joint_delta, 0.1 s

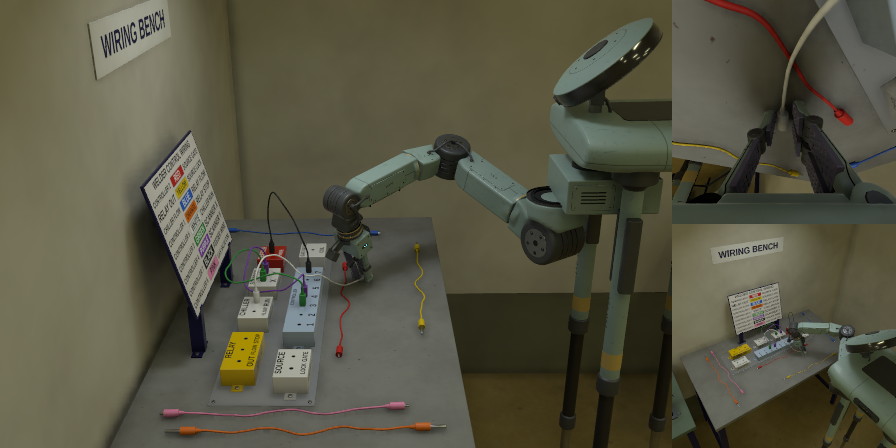R joints 56 110 -93 103 -77 104 1, 675 -112 23, -19 -33 -92, 70 -70 11, 21. Torso joints 597. Base. Camera 633 1673 877, 6 -93 -37, -100 -5 -3

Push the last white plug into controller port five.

R501499500502501499500479 B500500500
